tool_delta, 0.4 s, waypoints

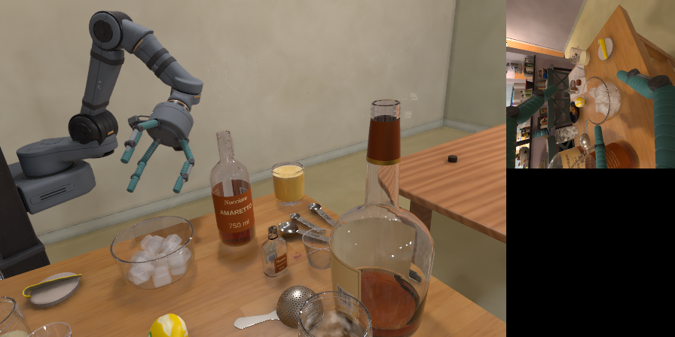R -266 285 673, -26 50 -82, -71 48 52, 128. Base. Camera 1364, -4 38 92, 99 10 0

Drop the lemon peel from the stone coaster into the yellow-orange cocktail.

R527519547468489536500
